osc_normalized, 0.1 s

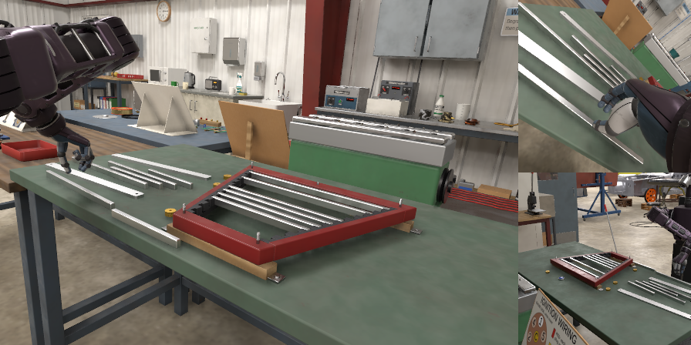R 453 117 65, 0 0 -100, 96 -29 0, 22, tips 12 22 105, 20 56 105, 5 56 105, -8 34 55, -18 33 50. Base. Camera -213 -643 335, 90 34 -27, 37 -93 7

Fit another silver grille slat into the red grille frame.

[-0.004, 0.003, -0.012, 0.000, 0.000, 0.000, 0.47, 0.000, 0.000, 0.000, 0.000, 0.000, 0.000, 0.000, 0.000, 0.000, 0.000, 0.000, 0.000, 0.000, 0.000, 0.000, 0.000, 0.000, 0.000]
